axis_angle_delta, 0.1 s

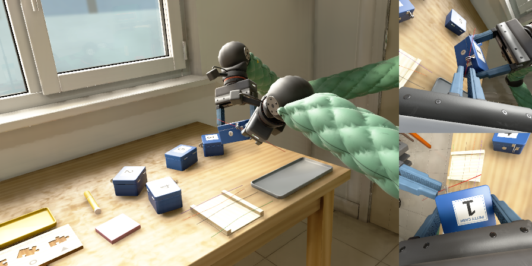R 746 222 163, -10 55 -83, 93 -25 -28, 90. L 708 281 178, 50 -68 -53, -37 -73 58, 10. Camera 590 1050 448, 29 -90 -33, -96 -27 -9

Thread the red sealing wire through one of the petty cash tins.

right position: 0.0 0.0 0.0; gripper: 8.0
left position: 0.0 0.0 0.0; rotation: 0.72 -0.52 0.45 0.1; gripper: 0.8
